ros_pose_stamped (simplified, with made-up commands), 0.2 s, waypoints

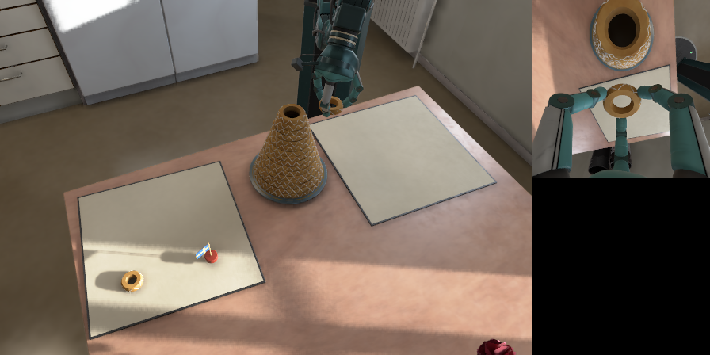R 542 228 266, 0 0 -100, -100 -6 0, 52, tips 0 -33 152, 31 18 152, -30 17 152. Base. Camera 1315 456 948, -56 -29 -78, -47 88 0
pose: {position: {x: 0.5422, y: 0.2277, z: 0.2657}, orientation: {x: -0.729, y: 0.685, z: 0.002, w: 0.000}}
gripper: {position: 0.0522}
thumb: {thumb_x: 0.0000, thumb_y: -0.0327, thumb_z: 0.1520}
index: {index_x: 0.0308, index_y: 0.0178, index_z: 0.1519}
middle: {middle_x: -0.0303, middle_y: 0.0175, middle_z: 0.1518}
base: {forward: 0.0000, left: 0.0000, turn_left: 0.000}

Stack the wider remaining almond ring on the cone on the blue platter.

pose: {position: {x: 0.5689, y: 0.1866, z: 0.2862}, orientation: {x: -0.689, y: 0.724, z: 0.000, w: 0.000}}
gripper: {position: 0.0376}
thumb: {thumb_x: 0.0000, thumb_y: -0.0245, thumb_z: 0.1493}
index: {index_x: 0.0195, index_y: 0.0112, index_z: 0.1483}
middle: {middle_x: -0.0176, middle_y: 0.0116, middle_z: 0.1473}
base: {forward: -0.0002, left: 0.0000, turn_left: 0.000}
